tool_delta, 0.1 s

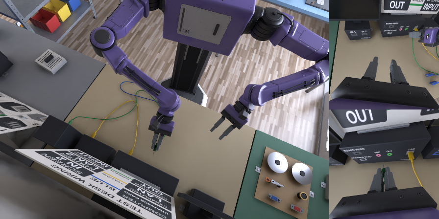R 11 777 163, -23 67 -71, -95 0 31, 10. L 265 720 209, -55 64 -53, -69 0 72, 36. Base. Camera 869, 6 92 39, 100 -6 0

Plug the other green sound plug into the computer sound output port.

R508521532489502509490 B500500500
